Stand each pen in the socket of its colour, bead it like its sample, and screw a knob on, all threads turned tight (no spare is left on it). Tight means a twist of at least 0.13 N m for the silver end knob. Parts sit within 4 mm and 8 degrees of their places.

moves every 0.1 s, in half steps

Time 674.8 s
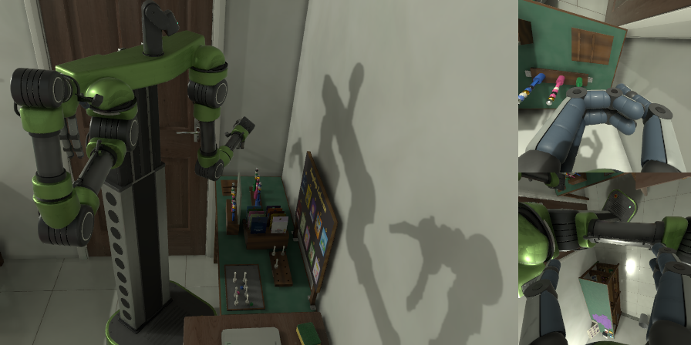C534 R399631478502590543507543410126t500425646i512574647m488574647e399674437 L498794734495598520478479595000t500524646i512524593m488524595e467756629

hold
hold
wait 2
Lt500504500i500468546m500467545
Lt500512500i500447552m500447551
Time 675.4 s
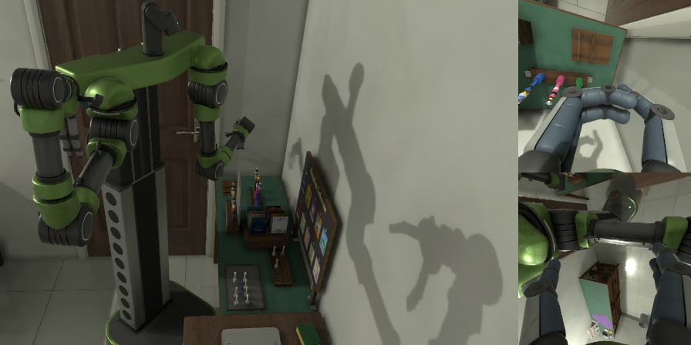C534 R399631478502590543507543410126t500425646i512574647m488574647e399674437 L498794734495598520478479595000t500527646i512522605m488521607e467756629

Lt500520500i500440541m500441540
Lt500524500i500453515m500454514
Lt500526500i500459504m500459504
Lt500523500i500462500m500467501
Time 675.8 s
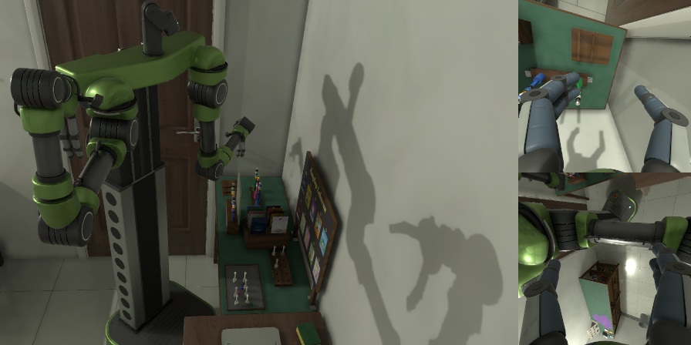C534 R399631478502590543507543410126t500425646i512574647m488574647e399674437 L498794734495598520478479595090t500557646i512450648m488450648e467756629

Lt500519500i500473500m500470499
Li500486499
Lt500506500i500492499
Lt500504499
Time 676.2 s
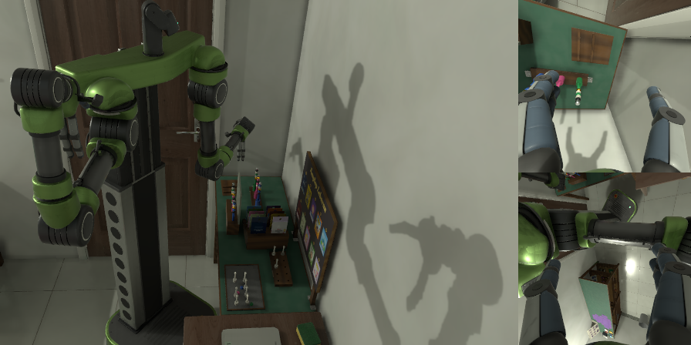C534 R399631478502590543507543410126t500425646i512574647m488574647e399674437 L498794734495598520478479595126t500573646i512427647m488427647e467756629

Lm500499500
hold
hold
hold
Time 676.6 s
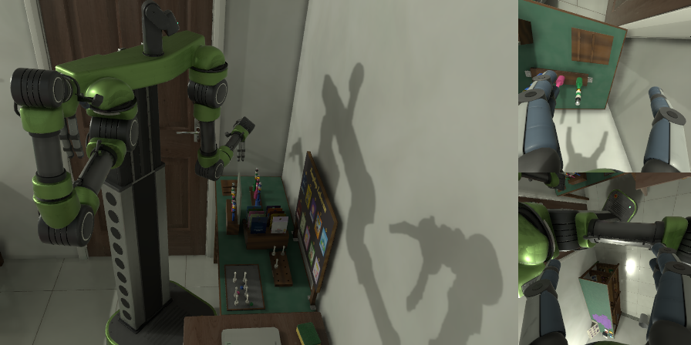C534 R399631478502590543507543410126t500425646i512574647m488574647e399674437 L498794734495598520478479595126t500575645i512426647m488426647e467756629

hold
hold
hold
hold
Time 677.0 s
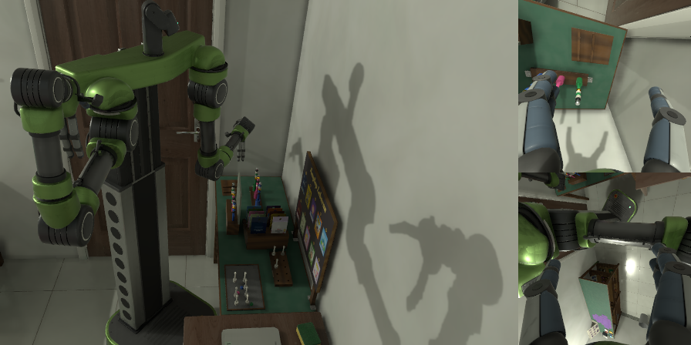C534 R399631478502590543507543410126t500425646i512574647m488574647e399674437 L498794734495598520478479595126t500575645i512426647m488426647e467756629

done
